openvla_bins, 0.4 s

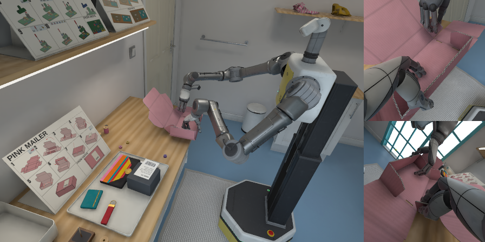R 5 -78 1579, -24 86 45, -15 43 -89, 0, tips 17 41 134, 24 53 135, 6 56 135, -12 58 131. L 80 56 1420, 27 81 53, 82 10 -57, 72, tips 11 -7 134, 25 -96 136, 7 -95 134, -11 -91 131. Base. Camera 851, 7 -83 -55

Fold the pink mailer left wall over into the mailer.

135 133 126 147 118 169 0 128 128 128 128 128 128 128 128 128 128 128 128 128 128 128 128 128 128 175 128 128 128 128 128 128 128 128 128 128 128 128 128 128 128
